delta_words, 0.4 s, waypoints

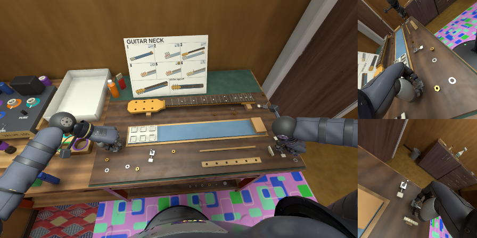R 444 610 286, 0 100 0, 100 0 3, 6, tips 15 31 124, 15 61 125, 6 44 69, -10 40 60, -21 40 54. L -275 611 285, 0 100 0, -99 0 -14, 6, tips 15 -32 124, 16 -61 125, 6 -44 69, -10 -40 60, -21 -40 54. Base. Head -9 54. Camera 1491, 0 81 59, 100 0 0

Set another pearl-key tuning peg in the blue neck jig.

R left 25 up 34 away 4 ccw 13 close 6t501513496i502486496m500500496r499501496l500501497 L right 24 up 31 away 22 tipaway 0 close 6t501487496i502514496m500500496r500499497l500499497 B500500500
